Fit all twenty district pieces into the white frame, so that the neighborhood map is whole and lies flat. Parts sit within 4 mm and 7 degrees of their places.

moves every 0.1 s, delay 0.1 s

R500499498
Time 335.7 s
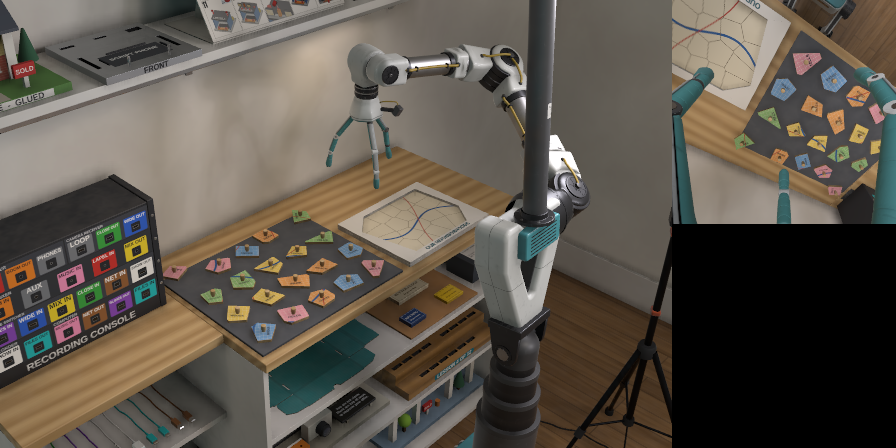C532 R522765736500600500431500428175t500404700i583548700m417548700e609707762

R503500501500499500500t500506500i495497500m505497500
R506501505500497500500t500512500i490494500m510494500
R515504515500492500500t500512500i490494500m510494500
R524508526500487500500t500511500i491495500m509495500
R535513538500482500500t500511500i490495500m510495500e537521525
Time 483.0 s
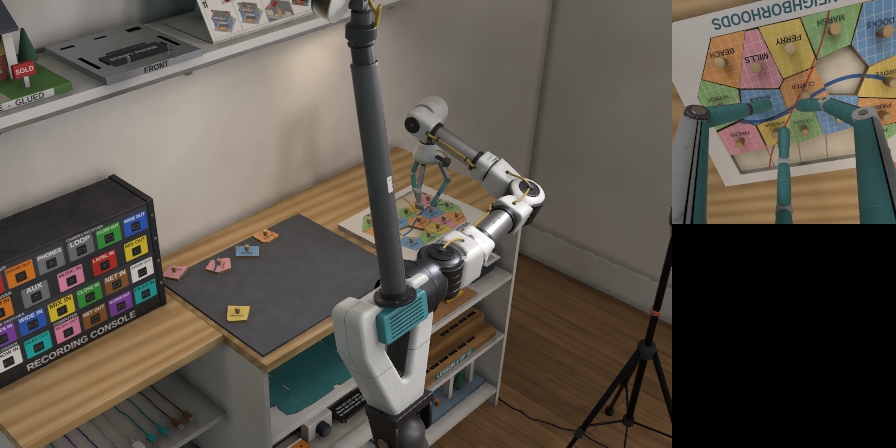C532 R566819781500600500400500492033t500477699i520511700m480511699e622777714

R437491440
R435493438
R435495437
R434497437e477495517
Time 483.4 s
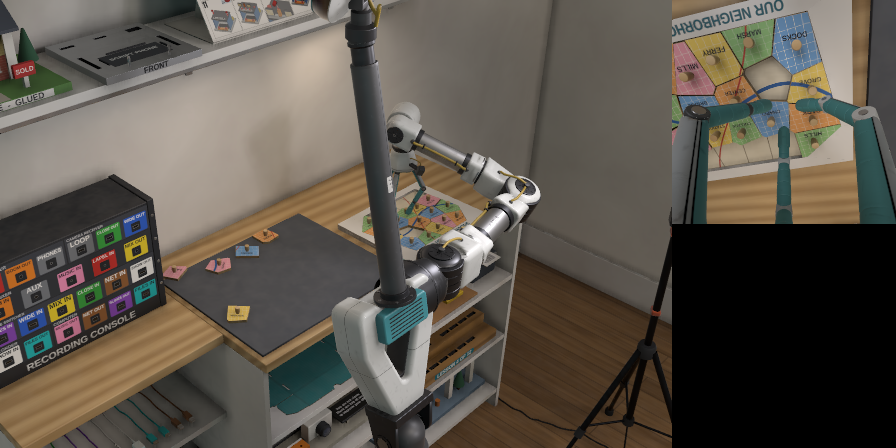C532 R546816763500600501400500492033t500477699i520511700m480512699e619777716

R434498437e472493518
R434498437
R435498437
R435499437
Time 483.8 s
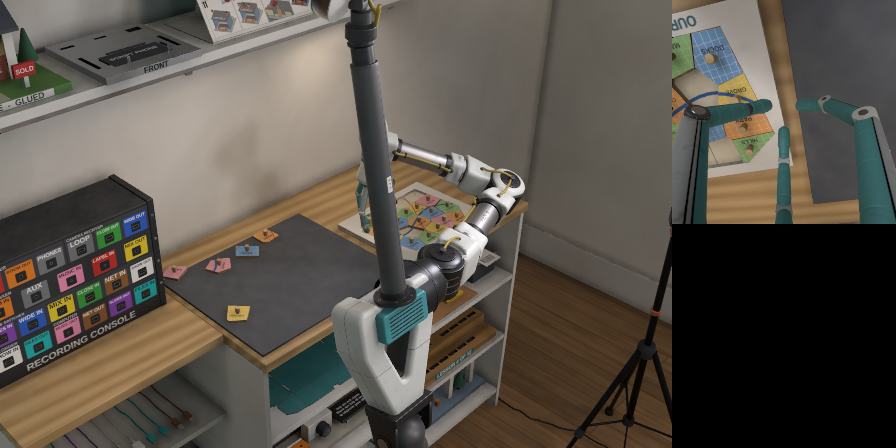C532 R525816744500600501400500492033t500477699i520511700m480512699e610775721

R434499438e449490522
R434499437
R434498437
R434499437
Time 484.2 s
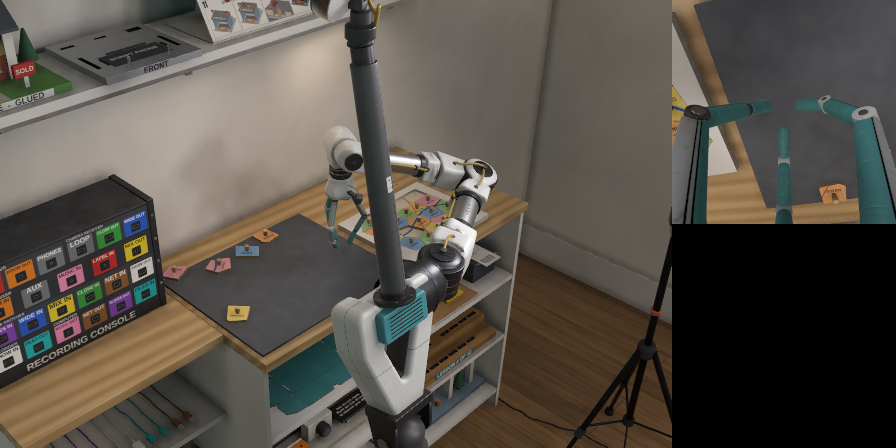C532 R504816724500600501400500492033t500477699i520511700m480512699e593772729

R434500438
R434500437e423489507
R435501437e423488502
R435500437e421487496
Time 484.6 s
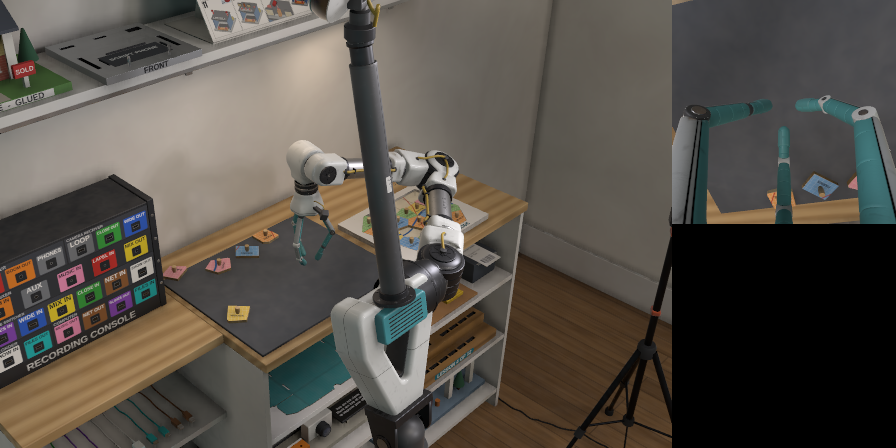C532 R483816705500600500400500492033t500477699i520511700m480512699e568768734

R435501437
R434502437
R435503438
R439503442
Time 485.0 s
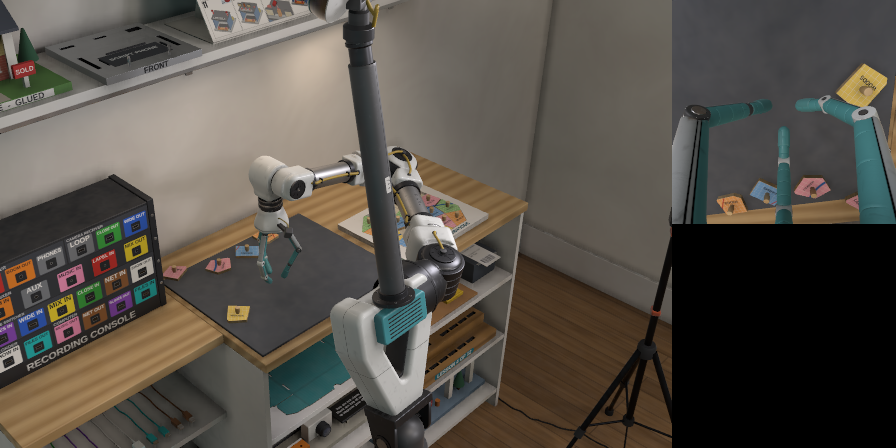C532 R462817685500600500400500492033t500477699i520511700m480512699e541764731

R446503448e438496475
R459504460
R472504472
R485503484
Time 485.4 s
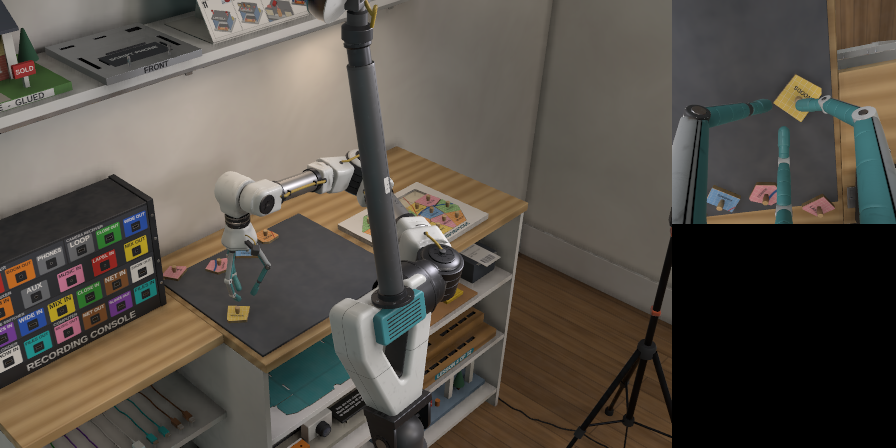C532 R445818670501600500400501492033t500477699i520512700m480512699e519762723

R493501492
hold
hold
hold
hold
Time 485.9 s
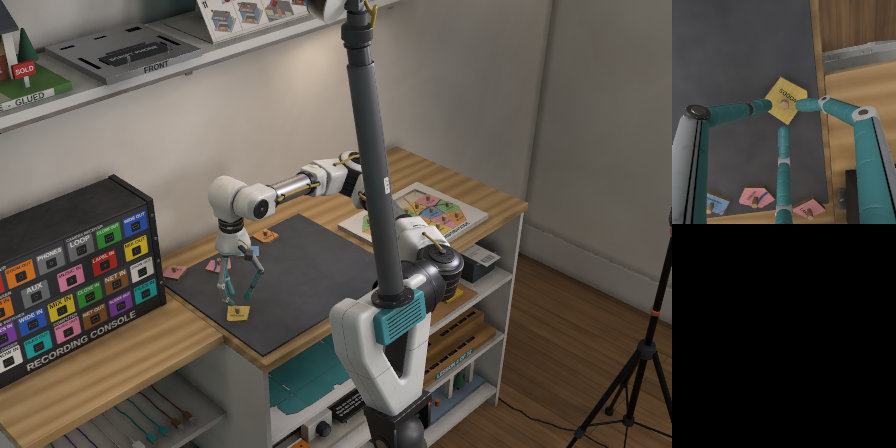C532 R442819667500600500400500492033t500477699i520511700m480512699e515762721

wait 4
R501511498t500505500i495497500m505497500
R501521498t500511500i490494500m510494500
R501526498t500512500i489494500m510494500
R500523499t500503499i496498499m504498499
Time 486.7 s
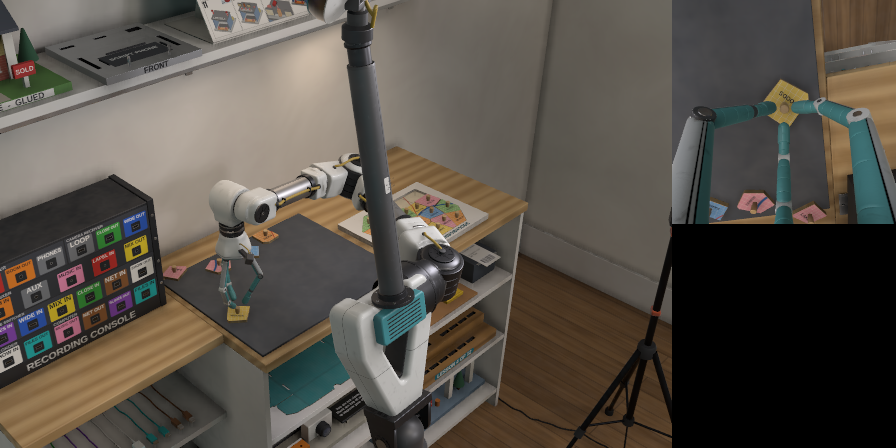C532 R442823667500600500400500492017t500485699i513507700m487507700e515764721

R500514499t500507498i491495497m509495497
Rt500501500i499499500m501500500
Rt500505499i494496498m505497498
Rt500508497i490494496m510494496
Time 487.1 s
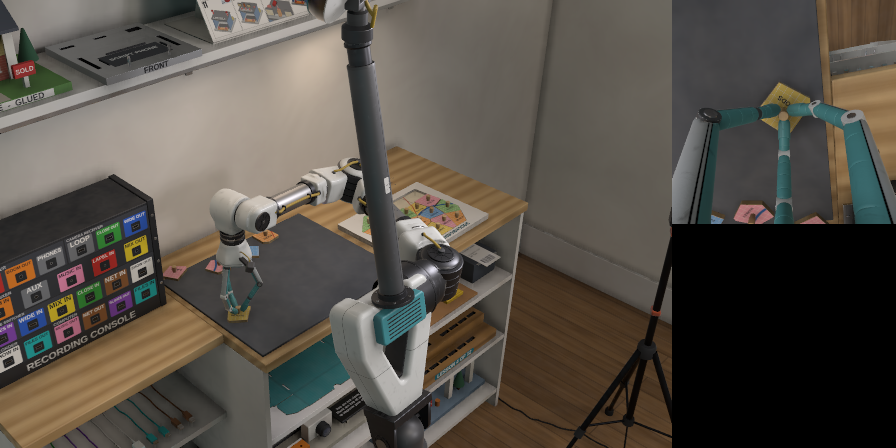C532 R442828667500600500400500492010t500488699i509506699m490506699e515767722

Ri489494496
Rm509494497
Rt500507498
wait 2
R502495500
R504490503500499500500
R511481512500497500500
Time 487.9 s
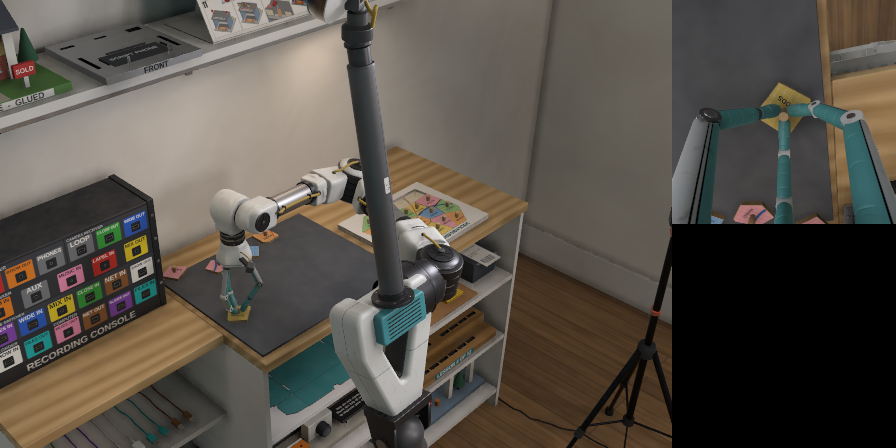C532 R443828667500600500400500492008t500489699i508505699m491506699e515767722

R520475523500495500500
R532475538501492500500
R542479551501489500500e558497523
R550484561501487500500e570502524
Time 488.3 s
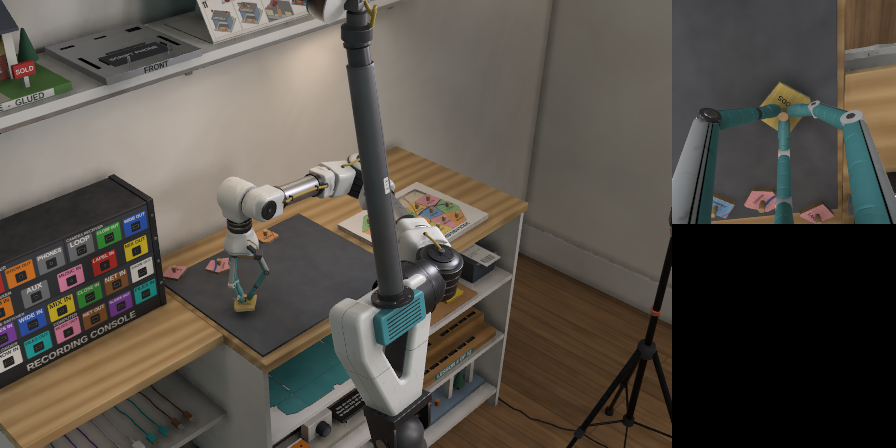C532 R448822674500600500401500488008t500489699i508505699m491506699e522765725

R554488566501487500500e577506522
R556491567501486500500e577510517
R556495567501486500500e576513512
R556497568502486500500e576514507
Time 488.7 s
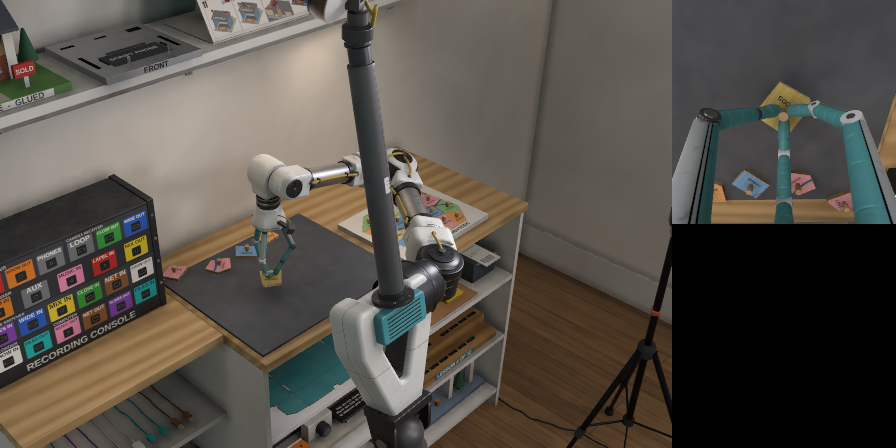C532 R464817694498600501404499473008t500489699i508505699m491505699e545766732

R556498568502486500500e573513502
R556498568502486500500
R556498568502486500500
R556499568502485500500
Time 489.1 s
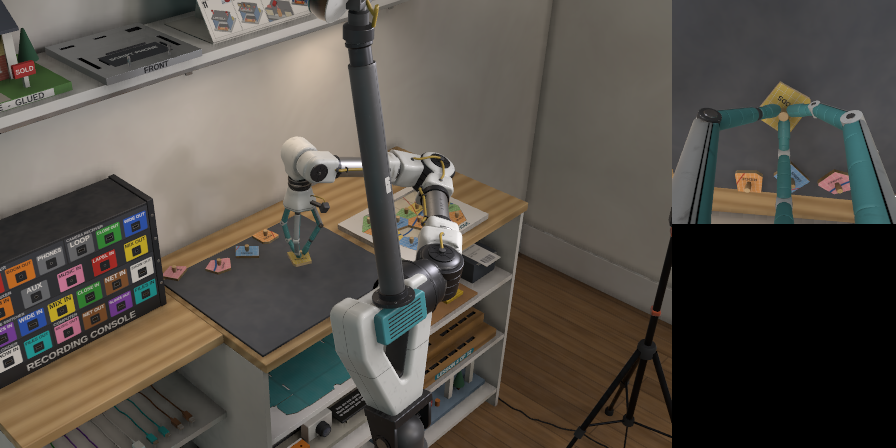C532 R482817717498600501409498459008t500489699i508505699m491505699e569770734

R557499568502485500500
R557499568502485500500
R557500568502486500500e546507486
R557500568502486499500e540504486
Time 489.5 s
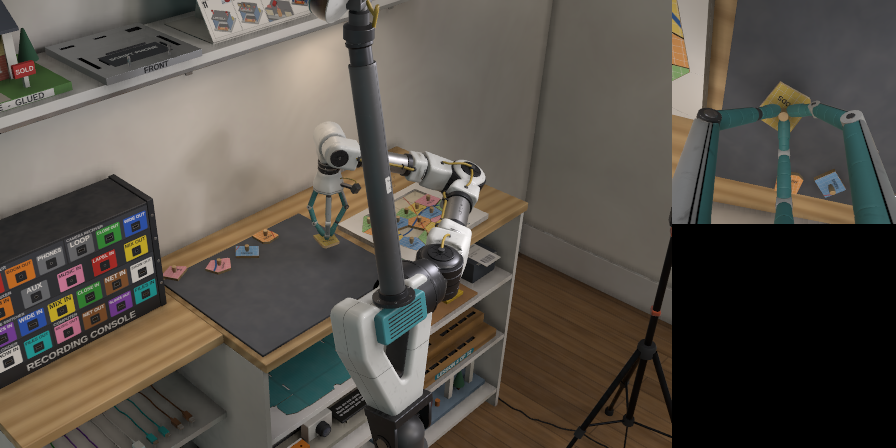C532 R499817739497600502417498445008t500489699i508505699m491505699e588774731

R557500568502486499500
R557501569503485500500
R556502568503486500500
R553503563503487500500
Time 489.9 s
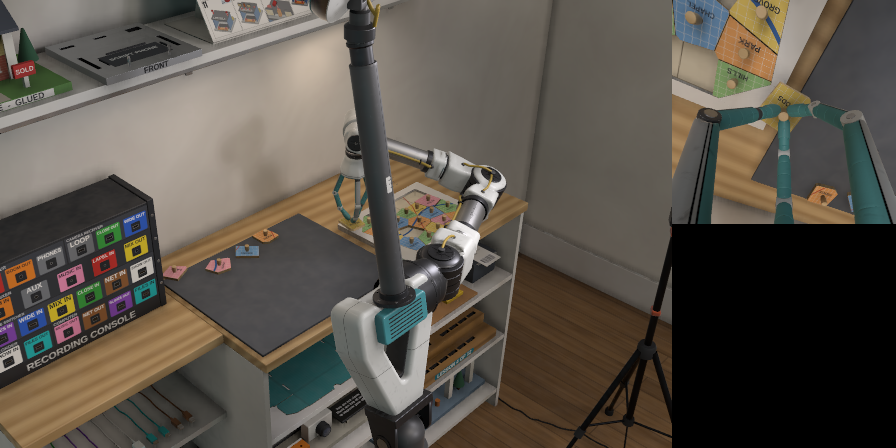C532 R517817761496600503426499432008t500489699i508505699m491505699e600775726

R547503556502488500500
R536504542502490499500
R525504529
R514502515502496499500i491493496m509494496
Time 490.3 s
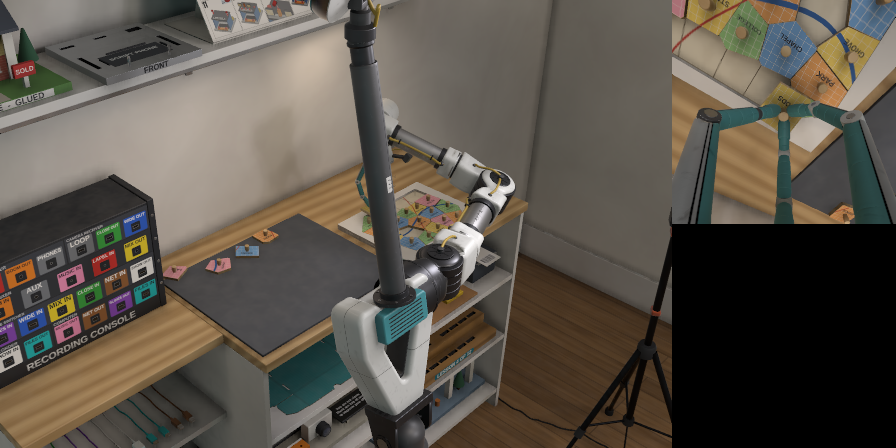C532 R533819781495600503436500423008t500489699i508505699m491505699e605777724

R506500506
hold
hold
hold
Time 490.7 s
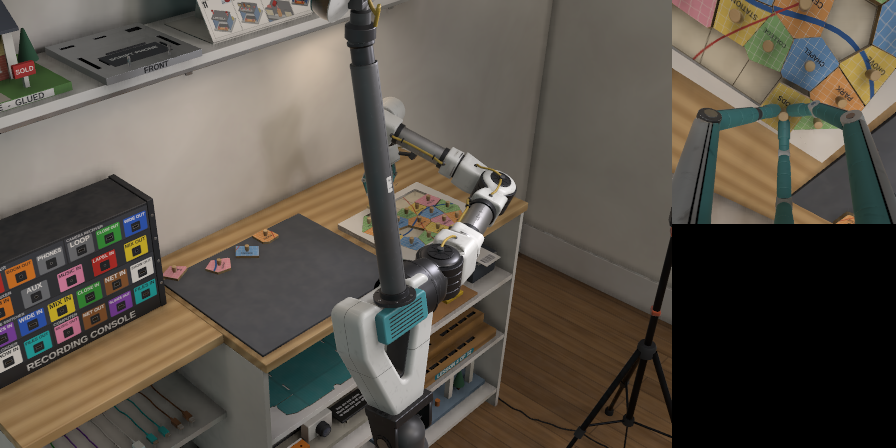C532 R536820785496600505439501421008t500489699i508505699m491505699e605777724

hold
hold
hold
R499498498
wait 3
R500505498500499501500
R500511498499498501500
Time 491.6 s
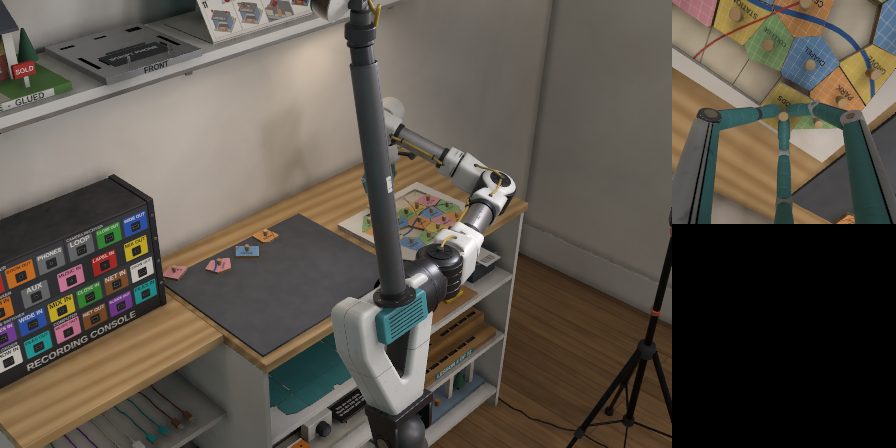C532 R536820785496600505439501421008t500489699i508505699m491505699e605777724

R501515498
R501514498
R500509498
hold
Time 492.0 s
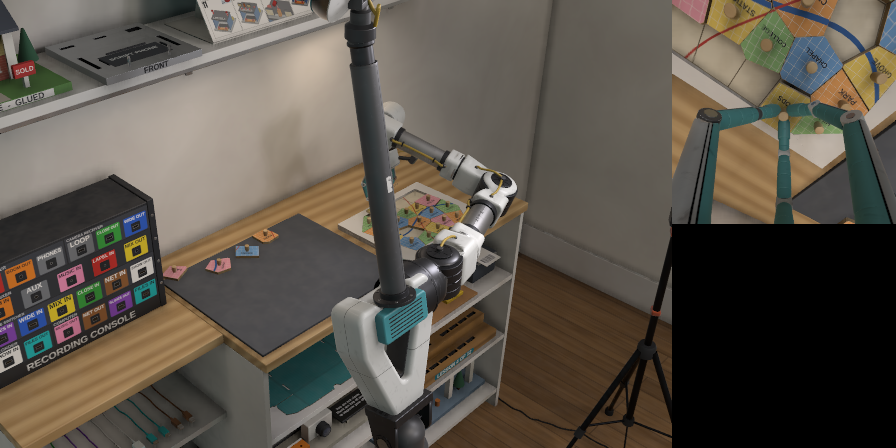C532 R536824785495600504440500420008t500489699i508505699m491505699e606778724

R500500498
R501499497
hold
R501499497
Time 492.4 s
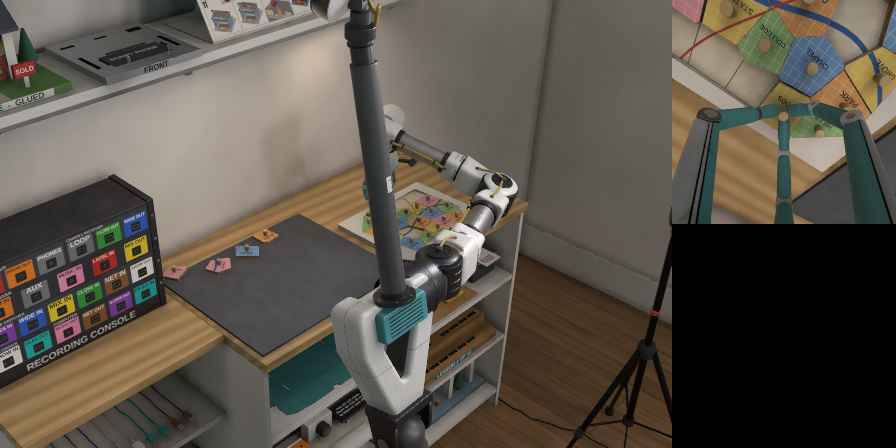C532 R536826785495600504440500420008t500489699i508505699m491505699e607778723

R500501498
R500503498
R499503499499500498500
R498502499498500497500
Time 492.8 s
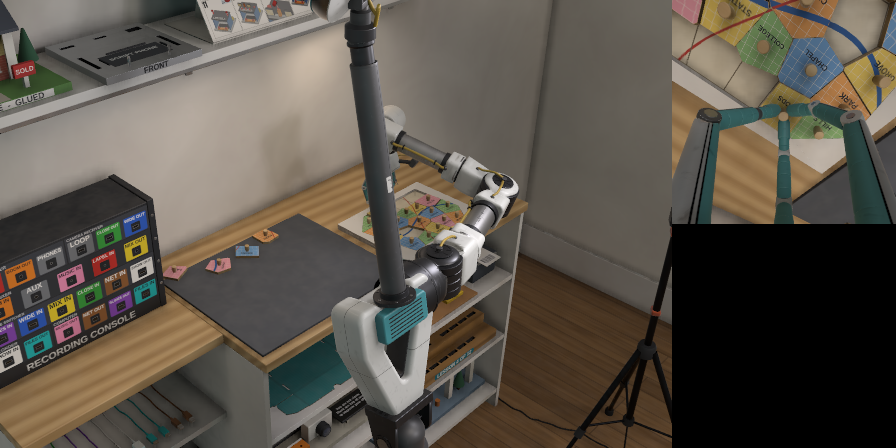C532 R536826784495600504440500420008t500489699i508505699m491505699e607778723

R497501500497500496500
R497500500497500496500e486497507
hold
hold
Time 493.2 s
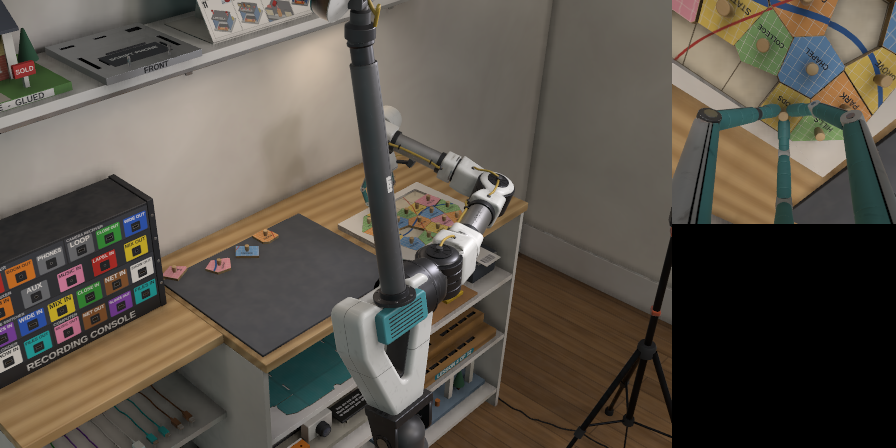C532 R536827785499600501440500420008t500489699i508505699m491505699e604778725

hold
hold
hold
R500499498t500504499i495497498m504497499
Rt500499500i500500501m500500501
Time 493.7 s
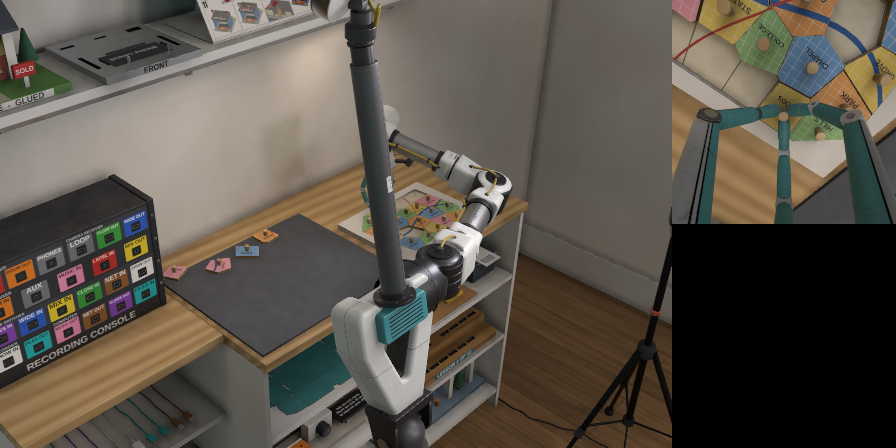C532 R536827785500600500440500420008t500489699i509505699m491505699e603778725

Ri501500500m499500500
Rt500499500i501501500m499501500
R500497499t500498500i502501499m498501499
R500494499t500497500i503501500
R498487498t500491500i509505500m493504500
R495480495t500492500i509505500m492505500
